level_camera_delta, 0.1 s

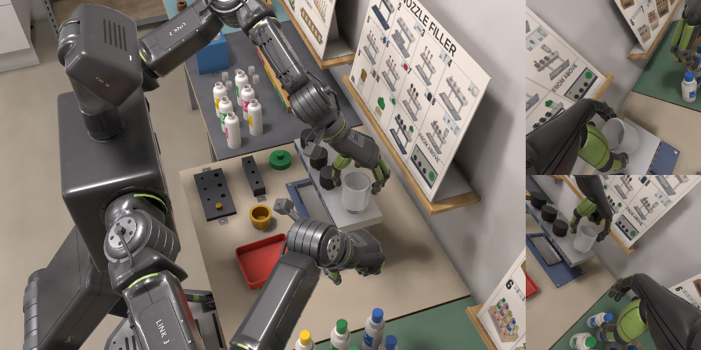R 115 894 570, -1 100 0, 81 1 59, 45, tips 15 17 124, 24 77 125, 7 77 125, -10 40 65, -21 39 59. L 151 901 786, -2 100 0, -98 -1 21, 63, tips 15 -8 124, 23 -86 125, 7 -86 125, -10 -40 66, -21 -39 59. Base. Camera 1151, -4 74 67, 100 5 0

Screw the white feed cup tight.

R500500500500500500501t500500500i500500500m500501500r500500500l500500500 L501500500501448500499t500501500i501500500m500500500r500500500l500500500 B500500500
